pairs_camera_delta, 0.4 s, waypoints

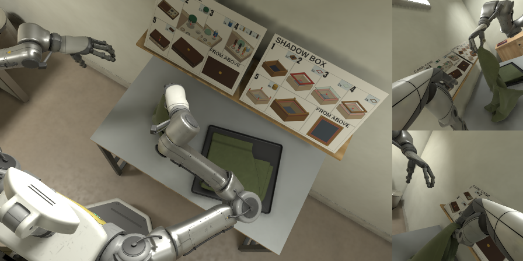R -96 -112 1176, -16 -1 99, -9 -100 -2, 0, tips 18 47 132, 23 60 136, 6 58 135, -11 52 131. L -362 -252 1235, 33 30 89, -93 24 27, 104, tips 9 10 133, 25 -112 135, 7 -113 135, -11 -113 131. Base. Camera 2322, 8 -34 -94

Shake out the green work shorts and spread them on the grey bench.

R: position x=+1 y=-23 z=-68 rotation rx=+7.6 ry=-5.6 rz=-7.7 thumb thumb_x=+2 thumb_y=+26 thumb_z=-13 index index_x=-2 index_y=-22 index_z=-9 middle middle_x=+0 middle_y=-8 middle_z=-4 ring ring_x=+0 ring_y=+0 ring_z=+0 | L: position x=-27 y=+12 z=+27 rotation rx=-1.2 ry=+8.0 rz=+5.5 | base forward=+0 left=-1 turn_left=+0.0
